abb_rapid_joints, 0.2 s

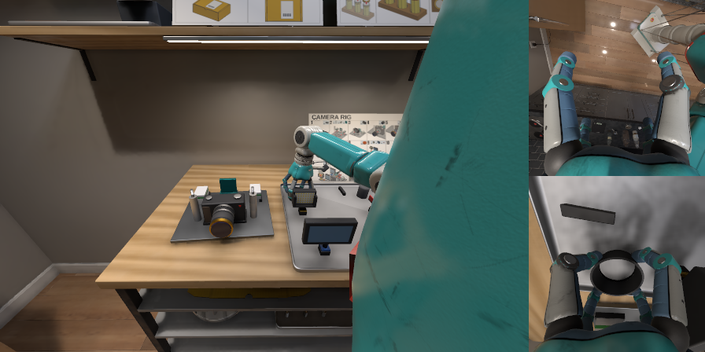R joints 5 32 25 78 31 -94 -115, 342 -587 22, 7 6 -100, 1 100 6, 56, tips 0 -35 123, 35 0 123, 0 35 123, -35 0 122. L joints 157 90 -122 91 -53 115 -63, 324 425 627, 0 0 -100, 0 -100 0, 126, tips 0 73 123, 73 0 123, 0 -73 123, -73 0 123. Torso joints 664. Base. Head -55 28. Camera 128 -75 386, 51 -72 -47, -82 -57 0
T_ROB_R: MoveAbsJ [4.9,32.2,25.3,77.7,31.5,-94.4,-115.3], vmax, fine, tool0;
T_ROB_R: g_MoveTo 56.3;
T_ROB_R: Set_thumb [0.0,-34.7,122.6];
T_ROB_R: Set_index [35.4,0.0,122.8];
T_ROB_R: Set_middle [0.0,35.0,122.6];
T_ROB_R: Set_ring [-35.2,0.0,122.4];
T_ROB_L: MoveAbsJ [156.7,89.9,-121.8,90.8,-52.5,115.5,-62.8], vmax, fine, tool0;
T_ROB_L: g_MoveTo 126.1;
T_ROB_L: Set_thumb [0.0,72.7,123.1];
T_ROB_L: Set_index [72.8,0.0,123.1];
T_ROB_L: Set_middle [0.0,-72.8,123.1];
T_ROB_L: Set_ring [-72.8,0.0,123.1];
Set_torso [663.7];
Set_base [0.0,0.0,0.0];
Set_head [-55.0,28.1];

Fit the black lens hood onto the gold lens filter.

T_ROB_R: g_MoveTo 40.3;
T_ROB_R: Set_thumb [0.0,-14.7,115.3];
T_ROB_R: Set_index [6.1,0.0,111.1];
T_ROB_R: Set_middle [0.0,6.9,111.4];
T_ROB_R: Set_ring [-6.1,0.0,111.1];
Set_base [0.2,-0.1,0.0];
